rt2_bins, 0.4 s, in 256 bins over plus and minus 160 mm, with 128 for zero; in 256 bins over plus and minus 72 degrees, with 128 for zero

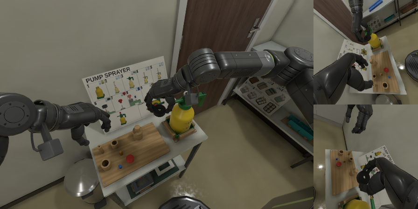R 452 -4 273, 1 0 -100, 66 75 0, 38, tips 15 20 124, 24 73 126, 6 73 125, -10 41 56, -22 41 51. L 437 223 302, -1 -1 -100, -35 94 0, 49, tips 15 -15 124, 24 -79 125, 6 -79 126, -10 -40 66, -22 -39 60. Base. Camera 165 182 703, 55 -33 -76, -48 -88 3

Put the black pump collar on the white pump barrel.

0 139 76 160 128 128 166 193 128 128 128 128 128 128 128 128 128 128 128 128 128 128 128 128 128 128 128 128 128 126 128 128 128 128 128 128 128 128 128 128 128 128 128 128 128 128 128 128
